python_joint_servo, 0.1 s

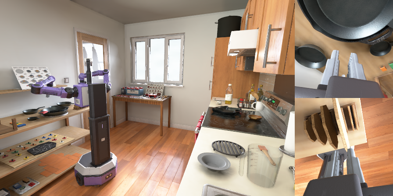R joints 144 31 55 106 -19 -94 74, 440 -110 247, 0 0 -100, 19 -98 0, 14. L joints 128 73 72 120 -39 -131 -32, 435 340 233, 15 21 -97, -83 56 0, 19. Torso joints 707. Base. Camera -1707 1007 574, 63 -75 -19, -76 -65 0
right.servo_j([2.507, 0.544, 0.956, 1.857, -0.336, -1.644, 1.286])
right.gripper.move(0.014)
left.servo_j([2.232, 1.282, 1.263, 2.103, -0.680, -2.282, -0.567])
left.gripper.move(0.019)
torso.move(0.707)
base.move(0.000, 0.000, 0.000)

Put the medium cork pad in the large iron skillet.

right.servo_j([2.509, 0.550, 0.955, 1.861, -0.338, -1.644, 1.285])
left.servo_j([2.234, 1.276, 1.263, 2.102, -0.677, -2.283, -0.563])
base.move(0.003, 0.000, 0.055)
